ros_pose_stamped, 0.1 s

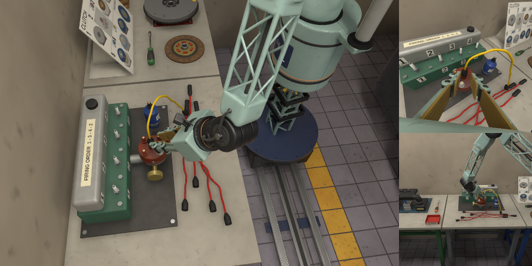R 754 308 164, 45 -53 -72, -77 -64 0, 33. Base. Camera 810 826 991, -19 -51 -84, -94 34 0
pose: {position: {x: 0.7543, y: 0.3078, z: 0.1643}, orientation: {x: 0.839, y: -0.393, z: 0.341, w: 0.159}}
gripper: {position: 0.0326}
base: {forward: 0.0000, left: 0.0000, turn_left: 0.000}

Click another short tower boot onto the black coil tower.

pose: {position: {x: 0.7348, y: 0.3010, z: 0.1663}, orientation: {x: 0.839, y: -0.394, z: 0.340, w: 0.162}}
gripper: {position: 0.0328}
base: {forward: 0.0000, left: 0.0001, turn_left: -0.001}
